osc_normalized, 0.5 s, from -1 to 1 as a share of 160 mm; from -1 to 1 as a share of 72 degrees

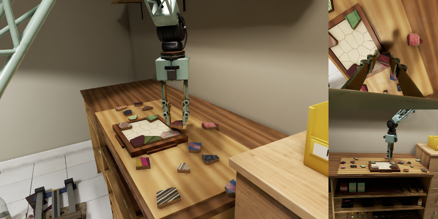R 613 589 887, 0 0 -100, 82 -57 0, 49. Base. Camera 229 -177 1230, 38 86 -33, 90 -42 -7

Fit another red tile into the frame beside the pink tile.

[-0.188, 0.160, -0.039, 0.002, -0.003, 0.415, 0.55, 0.000, 0.000, 0.000]
